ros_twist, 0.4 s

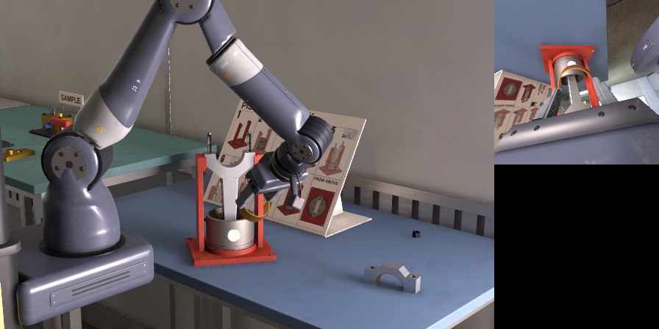R 369 -165 164, 12 72 -68, -99 16 0, 62. Base. Camera -734 -1214 624, 69 68 -25, 70 -72 0

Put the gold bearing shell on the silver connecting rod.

twist: {linear: {x: 0.009, y: 0.105, z: 0.155}, angular: {x: 1.19, y: -0.42, z: -0.72}}
gripper: {position: 0.052}
cmd_vel: {linear: {x: 0.000, y: 0.000}, angular: {z: 0.000}}
